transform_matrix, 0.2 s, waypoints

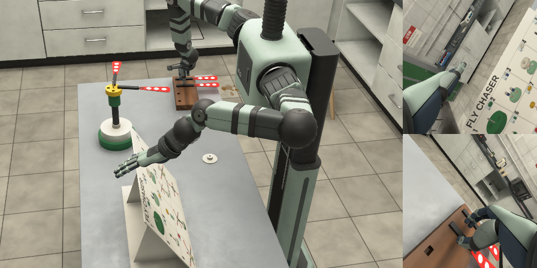R 214 -567 57, -1 1 -100, -4 -100 -1, 30, tips 13 18 105, 20 61 106, 5 60 105, -8 33 55. L 470 312 320, 1 0 -100, -96 27 0, 25, tips 47 -87 62, 23 -120 82, 3 -129 85, -15 -122 82. Base. Camera 590 1368 1292, -19 -77 -61, -98 21 4
right matrix: 0.999 -0.037 -0.007 0.214 -0.037 -0.999 0.010 -0.567 -0.008 -0.009 -1.000 0.057; gripper: 0.030; thumb: 0.013 0.018 0.105; index: 0.020 0.061 0.106; middle: 0.005 0.060 0.105; ring: -0.008 0.033 0.055
left matrix: -0.267 -0.964 0.005 0.470 -0.964 0.267 0.005 0.312 -0.006 -0.004 -1.000 0.320; gripper: 0.025; thumb: 0.047 -0.087 0.062; index: 0.023 -0.120 0.082; middle: 0.003 -0.129 0.085; ring: -0.015 -0.122 0.082
base: 0.000 0.000 0.000

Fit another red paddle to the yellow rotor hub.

right matrix: 0.999 -0.036 -0.006 0.215 -0.036 -0.999 0.009 -0.567 -0.007 -0.009 -1.000 0.045; thumb: 0.013 0.019 0.105; index: 0.020 0.061 0.105; middle: 0.006 0.060 0.105; ring: -0.008 0.033 0.056
left matrix: -0.267 -0.964 0.005 0.470 -0.964 0.267 0.004 0.312 -0.005 -0.003 -1.000 0.320; ring: -0.015 -0.121 0.082
